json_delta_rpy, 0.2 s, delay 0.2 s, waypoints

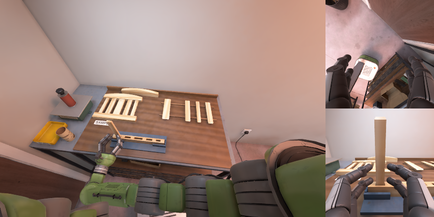R 438 219 117, 96 -27 2, -27 -96 3, 33, tips 19 -24 146, 18 25 146, -18 24 146, -18 -24 146. L 25 646 160, 0 0 -100, 92 39 0, 126, tips 18 74 147, 18 -74 147, -18 -74 147, -18 74 147. Base. Camera 105 -7 750, 62 -10 -78, -15 -99 0

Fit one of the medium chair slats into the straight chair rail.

{"right": {"position": {"x": 0.2, "y": -0.6, "z": -0.2}, "rotation": {"roll": 0.4, "pitch": 0.6, "yaw": -0.1}, "thumb": {"thumb_x": 0.0, "thumb_y": 0.6, "thumb_z": -0.1}, "index": {"index_x": 0.0, "index_y": -0.1, "index_z": -0.1}, "middle": {"middle_x": 0.0, "middle_y": 0.8, "middle_z": 0.0}, "ring": {"ring_x": 0.0, "ring_y": -0.3, "ring_z": 0.2}}, "left": {"position": {"x": -0.5, "y": 0.0, "z": 0.6}}, "base": {"forward": -0.2, "left": 0.5, "turn_left": 0.0}}
